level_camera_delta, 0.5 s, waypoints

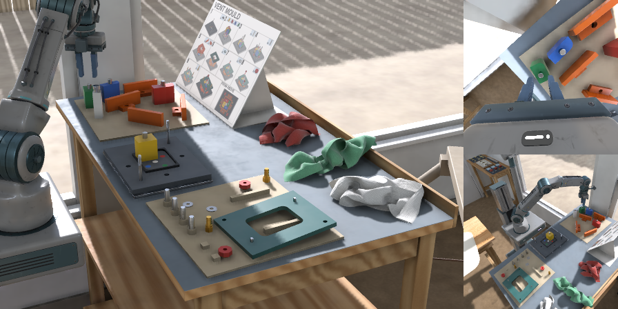R -429 715 2080, 0 100 0, 99 0 -11, 30. Base. Camera 1674, 0 43 90, 100 0 0

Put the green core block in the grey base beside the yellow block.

R500535500 B500500500
